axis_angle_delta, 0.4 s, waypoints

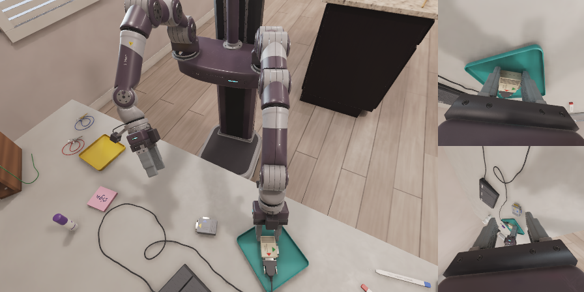R 658 -7 169, 49 52 -70, -70 -25 -67, 59. L 690 360 23, 36 12 -93, -33 94 0, 44. Camera 924 326 750, -56 -25 -79, -35 94 -5

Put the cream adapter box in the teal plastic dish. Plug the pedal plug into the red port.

right position: 0.1 0.0 0.0; rotation: -0.66 -0.59 -0.46 0.8
left position: 0.0 0.0 0.0; gripper: 6.1
